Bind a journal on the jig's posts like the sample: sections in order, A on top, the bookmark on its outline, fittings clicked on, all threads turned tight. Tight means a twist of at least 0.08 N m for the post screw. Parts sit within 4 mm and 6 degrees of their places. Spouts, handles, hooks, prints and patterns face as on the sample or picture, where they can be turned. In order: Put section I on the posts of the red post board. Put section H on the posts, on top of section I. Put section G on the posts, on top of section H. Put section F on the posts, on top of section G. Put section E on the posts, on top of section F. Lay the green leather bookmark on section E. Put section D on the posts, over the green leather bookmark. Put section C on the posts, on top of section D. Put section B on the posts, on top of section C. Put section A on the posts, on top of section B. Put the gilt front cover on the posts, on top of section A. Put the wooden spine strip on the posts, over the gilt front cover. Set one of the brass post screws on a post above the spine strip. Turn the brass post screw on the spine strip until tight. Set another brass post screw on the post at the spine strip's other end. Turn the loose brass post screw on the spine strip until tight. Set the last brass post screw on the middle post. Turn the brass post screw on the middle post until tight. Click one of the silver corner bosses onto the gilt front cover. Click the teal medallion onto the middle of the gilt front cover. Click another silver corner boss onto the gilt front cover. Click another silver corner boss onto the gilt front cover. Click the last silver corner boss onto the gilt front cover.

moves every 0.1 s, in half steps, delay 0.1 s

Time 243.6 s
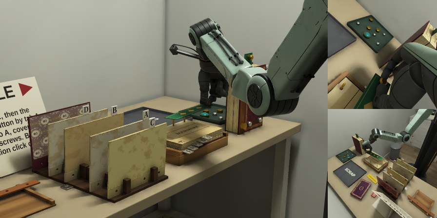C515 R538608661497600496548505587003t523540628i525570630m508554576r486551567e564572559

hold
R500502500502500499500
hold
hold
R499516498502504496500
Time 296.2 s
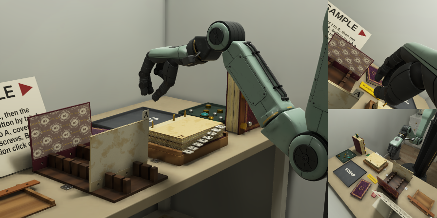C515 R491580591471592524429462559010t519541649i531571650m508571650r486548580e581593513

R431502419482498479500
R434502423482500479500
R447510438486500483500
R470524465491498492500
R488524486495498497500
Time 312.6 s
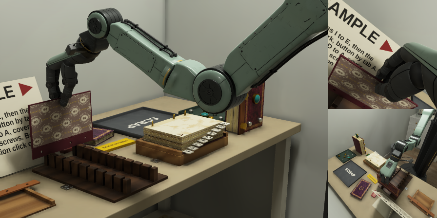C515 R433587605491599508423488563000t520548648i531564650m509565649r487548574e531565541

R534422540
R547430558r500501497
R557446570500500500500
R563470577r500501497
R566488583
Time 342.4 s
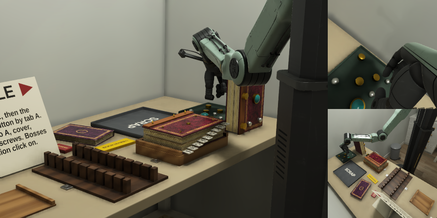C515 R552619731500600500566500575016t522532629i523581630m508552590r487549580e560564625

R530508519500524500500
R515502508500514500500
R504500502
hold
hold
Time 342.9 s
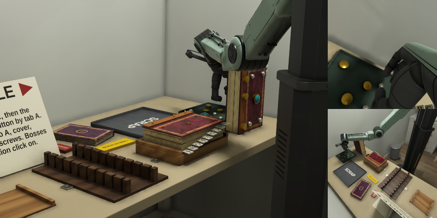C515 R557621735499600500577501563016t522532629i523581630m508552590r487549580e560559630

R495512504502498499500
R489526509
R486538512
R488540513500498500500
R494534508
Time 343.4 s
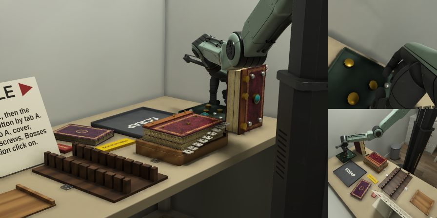C515 R555626737500600500577500564016t522532629i523581630m508552590r487549580e559556632

R498524501
R502520499
R500516500
R500510500
hold
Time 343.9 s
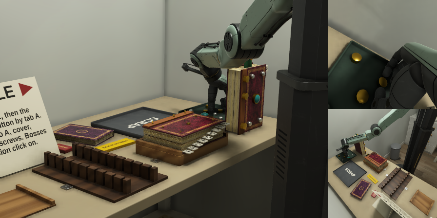C515 R554633738500600500576500565016t522532629i523580630m508552590r487549580e557552635

hold
Rt500502500i500499501
R500502500t500505500i500496501
hold
Ri501495500
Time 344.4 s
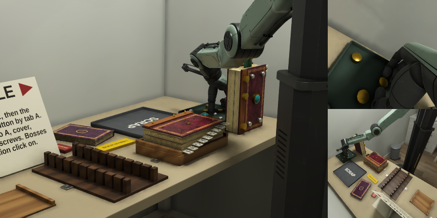C515 R555633738500600501576500565013t522534629i523580630m508552590r487549580e557552635

Rt500502500i501495500
Ri501495500
Rt500498499i500499500
Rt500501498i500498498m500500498r500500498
Rt501505497i501496497m500499496r500500496
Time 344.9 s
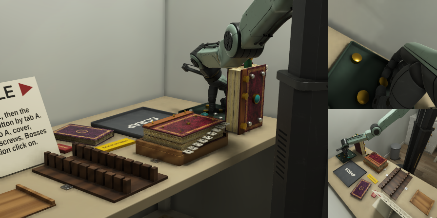C515 R555633738500600501576500565008t522536629i524575631m508552590r487549580e557552635

Ri501495498
Rt501506498i501494499m500500496r500500496
Rm500500496r500500497
Rt501506498m500500496r500500497
Rt501507498i501494498m500500496r500500497
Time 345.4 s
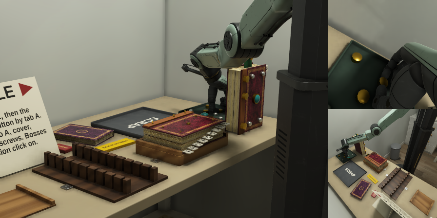C515 R554634738500600500576500565006t522537628i524573630m508552584r487549575e557552635

Rm500500496r500501497
Ri501493498m500500496r500501497
hold
Rm500501498r500501497
R500500500
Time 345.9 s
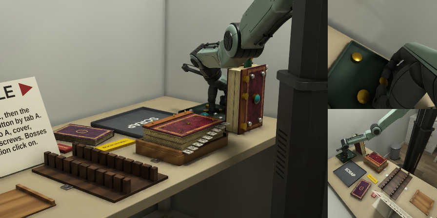C515 R555633738500600500576500565006t522537628i524573630m508552578r487550570e557552635

R500490500
R500478500m500502498r500501499
R500466500
R500462500
R500476500
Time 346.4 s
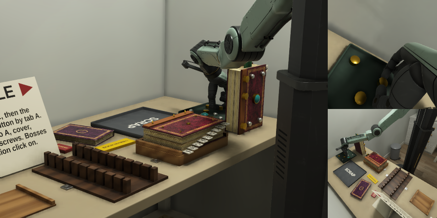C515 R554629738500600500576500565007t522537628i524573631m508554576r487551568e558554634

hold
R500500500
hold
hold
R500492500e498492501
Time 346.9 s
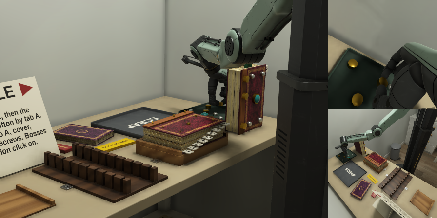C515 R554626738500600500576500565007t522537628i524573631m508554575r487551568e558555633

R500482500e498482501
R500470500e500470500
R502462499e500462500
R502452499e500458500
R500446500e500458500
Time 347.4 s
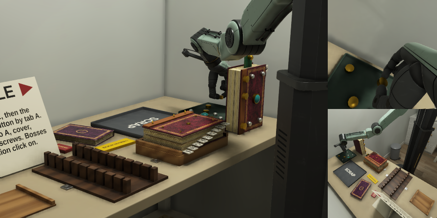C515 R555619738500600500576500565007t522537628i524573631m508554575r487551568e558549633

R500452500e500458500
R500456500e500458500
R500458500e500458500
R500458500e498458501
R500458500e498458501
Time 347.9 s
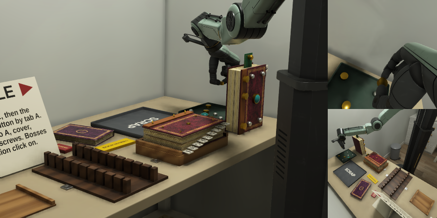C515 R555606738500600500576500565007t522537628i524573631m508554575r487551568e558538633

R500458500e498458501
R500458500e500458500
R500458500e500458500
R500458500e500458500
R500460500e498458501
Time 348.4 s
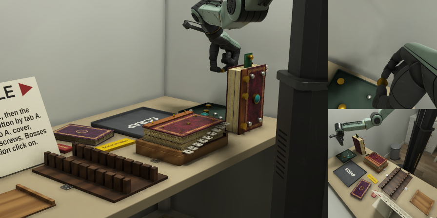C515 R554594738500600500576500565007t522537628i524573631m508554575r487551568e558526633

R502460499t501506498i501493496e500458500
R502462499e500458500
R500468500e498454501
R500478500e498464504
hold
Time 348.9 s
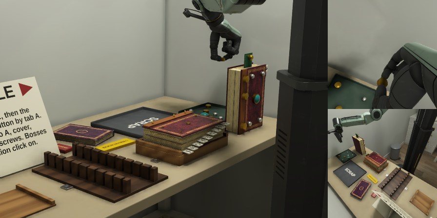C515 R555584738500600500576500565007t523537628i524573630m508554575r487551568e558514633

R499498498
hold
R500498500
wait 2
R492502488500492500500
R484504475500482500500
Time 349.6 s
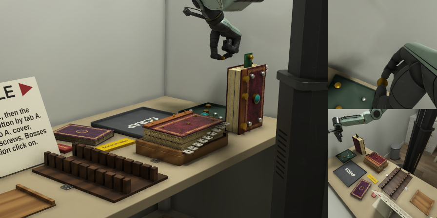C515 R554583737500600500576500565007t523537628i524573630m508554575r487551568e558514631

R476508460500472500500
R471508451500466500500
R468510444500460500500
R464512439500454500500
R460514434500452500500
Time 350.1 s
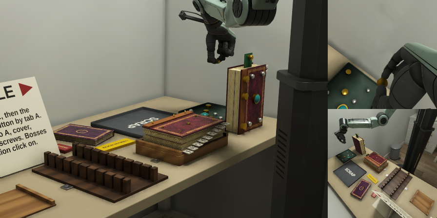C515 R547586725501600500552499586007t523537628i524573630m508554575r487551568e562532612

R460512432500452500500
R460512432498450501500
R457514431498450501500
R457514431498450501500
R459516433498450501500
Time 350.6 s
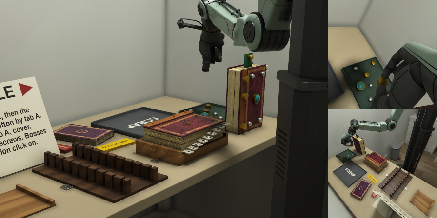C515 R535589706501600501507499600007t523537628i524573630m508554575r487551568e567543593

R459516433498450501500
R460514432498450501500
R460514432498450501500
R458514433498452501500
R457514431498450501500
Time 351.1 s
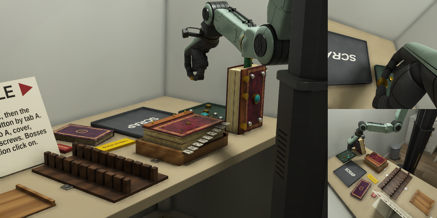C515 R525593689501600501464499593007t523537628i524573630m508554575r487551568e571547582

R457514431497450503500
R459516433497450503500
R458516433498450501500
R459516433498450501500
R457514431497450500500
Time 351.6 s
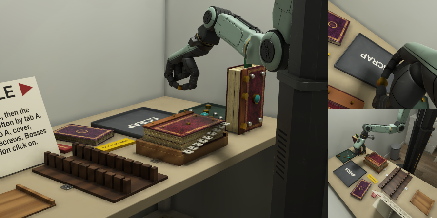C515 R514597670500600501426499567007t523537628i524573630m508554575r487551568e573549574

R460514432497452500500
R459514433497450500500
R457516431497450500500
R457514431497450503500
R459514433496450501500
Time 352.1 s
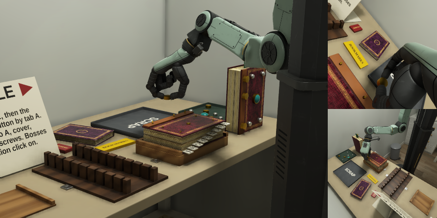C515 R501601649501600502402500521007t523537628i524573630m508554575r487551568e572550571

R460514437497452500500
R466512445497460500500
R475510458497470500500
R484506475498480501500
R494502490
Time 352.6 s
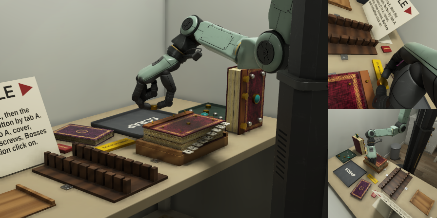C515 R492604634500600501401500483007t523537628i524573630m508554575r487551568e569549573

R499500498
hold
hold
R502510493499500498500
R503520485
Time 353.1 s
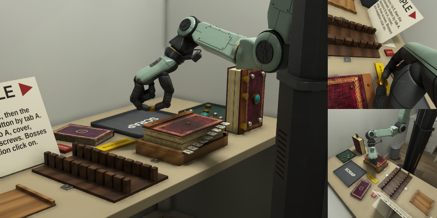C515 R492604634500600501402500482007t523537628i524573630m508554575r487551568e569549573

R503524485
R504522486
R502518490
R500514497
R498512501
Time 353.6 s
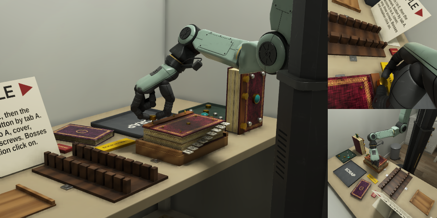C515 R493610630500600500402500481007t523537628i524573630m508554575r487551568e571550570

R500512500
hold
hold
R500502500500508500500t502507498i501493497
R500502500500518500500t502508498
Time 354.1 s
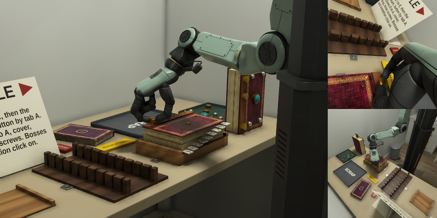C515 R492612630500600500402500482008t523537628i524572630m508554575r487551568e571550570

R502500499500530500500
R502502499500542500500i501492496
R502502499500552500500
R503502500500558500500
R502502499500558500500
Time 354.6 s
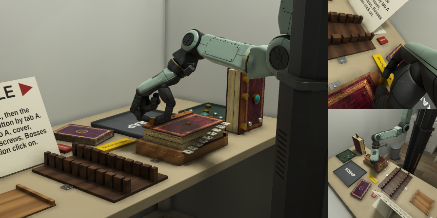C515 R493612630500600499402500519008t523537629i524572630m508554575r487551568e575551563

R502502499500554500500
R502502499501550502500
R502502499503550500500
R502502499502550499500
R502502499500548500500
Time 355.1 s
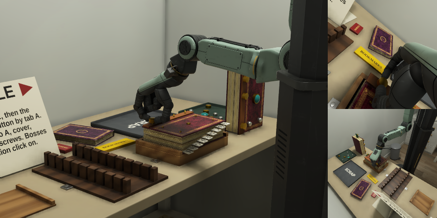C515 R493612630500600499426500568008t523537629i524572630m508554575r487551568e582551555

R502502499500548500500
R500502497500548500500
R500502497502550499500
R500502497502552499500
R500502497500554500500
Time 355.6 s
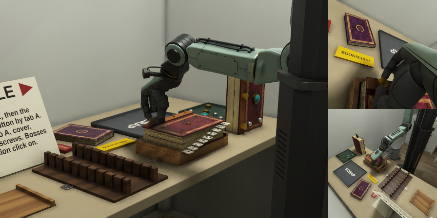C515 R494612630499600500465500594008t523537629i524572630m508554575r487551568e581551556

R500502497499558498500
R500502497499562498500
R500502497499568498500
R499502496499574498500
R497502497500578497500
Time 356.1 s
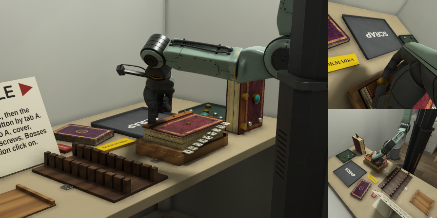C515 R494612629498600500526501597008t523537629i524573630m508554575r487551568e569550562

R497502497500578497500
R497502497499578498500
R497502497499576498500
R497500497499564498500
R497500500499550498500
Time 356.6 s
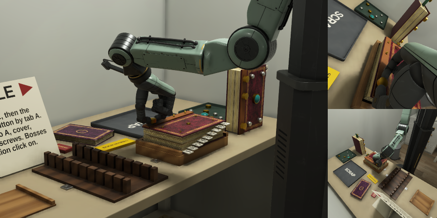C515 R494612629499600501579500562008t523537629i524573630m508554575r487551568e552546569

R497500500499534498500
R499500498497522500500
hold
R500502500499504498500
hold
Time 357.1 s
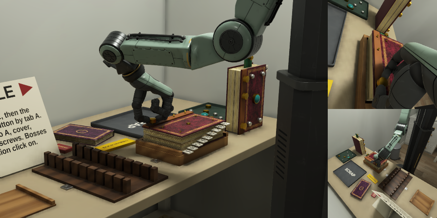C515 R494612629499600500591501542007t523537629i524573630m508554575r487551568e544543574

hold
R500500500t501506498i501495498
R500498500500498500500t500502499i500498499
R500498500500496500500t500499500i500501500
R500496500500490500500
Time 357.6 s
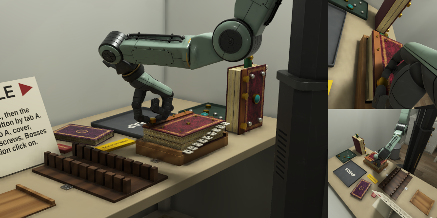C515 R494612629500600500591500542009t523536629i524574630m508554575r487551568e544543574

R500496500500480500500t500499500
R500498500500466500500t500499500i500500499
R501500502500448500500t500498500i500502499
R501500502500432500500
R501500502501426502500
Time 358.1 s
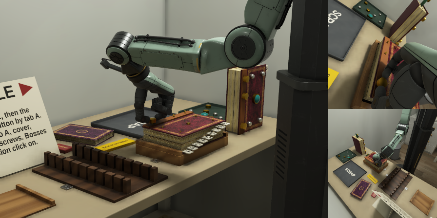C515 R494611629500600500567500574012t523534629i524576629m508554575r487551568e554547568

R501500502501424502500m500499502r500499502
R503500503501424502500t500501500i500501501m500498507r500498506
R501500504501424502500t499501500m500498509r500499506
R500500503500428503500m500498509r500499507
R500500500500430503500m500500507r500499506
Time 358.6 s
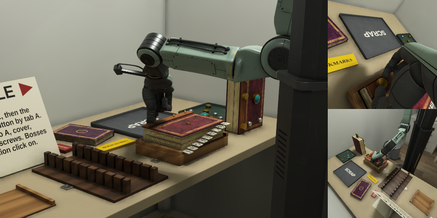C515 R494611629500600499508501600011t523534629i524577630m508552583r487550573e570551561

R501500502501436502500r500499505
R500500503501444502500i499501500m500501503
R500502503500446503500
R498500501500448503500r500500501
R500500500501450502500
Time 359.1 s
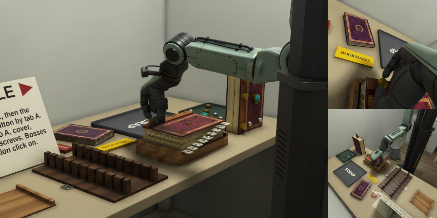C515 R494611630500600499452501588012t522535629i523578630m508552589r487549579e581551556

R498500501501452502500
R498500501500452500500
R498500501500452500500
R498500501498452501500
R498500501498450501500
